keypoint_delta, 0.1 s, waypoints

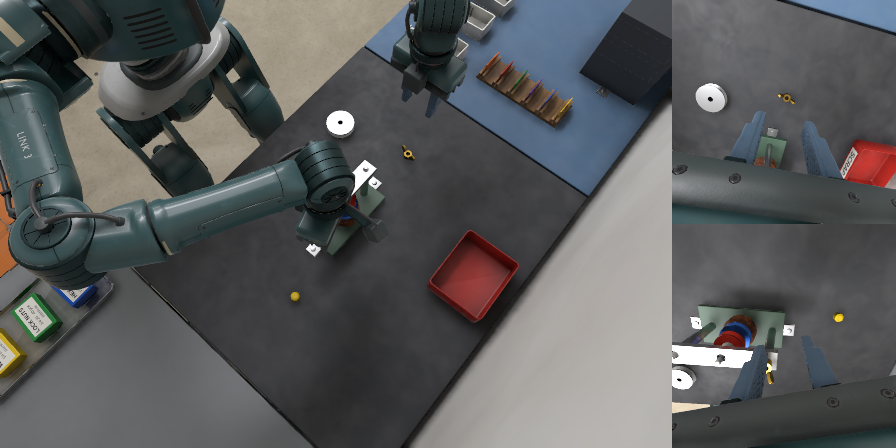R -27 722 263, -1 100 1, -39 0 -92, 39. L 133 701 492, 0 100 -1, 76 -1 -65, 41. Base. Camera 864, -2 94 35, 100 2 0

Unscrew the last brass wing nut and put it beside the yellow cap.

R469498528504500504500500496 L500500501499500499500500499 B500500500
